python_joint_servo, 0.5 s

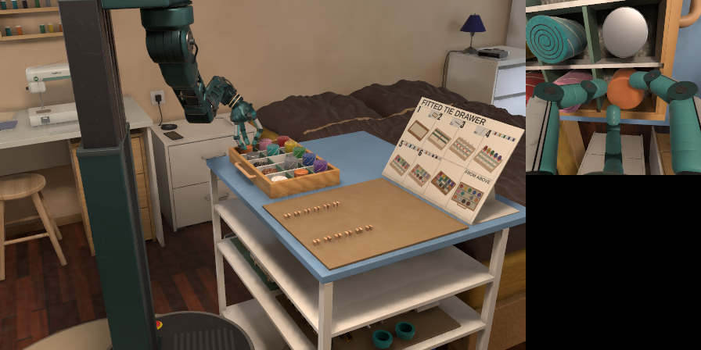R joints -74 38 61 -52 -99 -96, 322 444 80, 18 -8 -98, -93 31 -19, 35, tips 0 -17 148, 26 15 153, -27 15 153. Torso joints 660. Base. Camera 134 -1371 724, 12 91 -39, 99 -14 -3
arm.servo_j([-1.299, 0.668, 1.068, -0.907, -1.731, -1.679])
arm.gripper.move(0.035)
arm.move_thumb(0.000, -0.017, 0.148)
arm.move_index(0.026, 0.015, 0.153)
arm.move_middle(-0.027, 0.015, 0.153)
torso.move(0.660)
base.move(0.000, 0.000, 0.000)

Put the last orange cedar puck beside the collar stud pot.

arm.servo_j([-1.299, 0.665, 1.042, -0.902, -1.712, -1.654])
arm.gripper.move(0.021)
arm.move_thumb(0.000, -0.017, 0.149)
arm.move_index(0.012, 0.007, 0.147)
arm.move_middle(-0.012, 0.007, 0.147)
